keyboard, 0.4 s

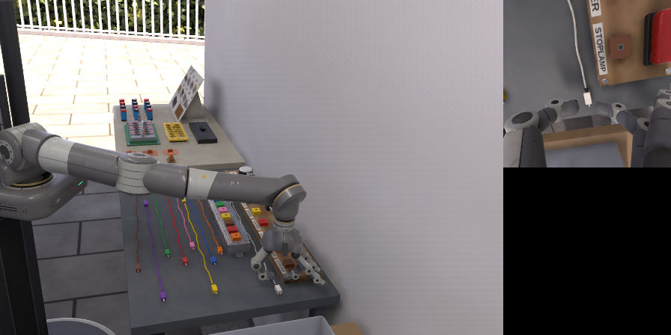R 125 820 1104, 0 100 0, 100 0 6, 24, tips 0 -25 158, 30 122 160, 0 22 160, -30 122 160. Base. Camera 863, 2 39 92, 100 -6 0

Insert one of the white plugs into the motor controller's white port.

> f31 w5 e3 x1
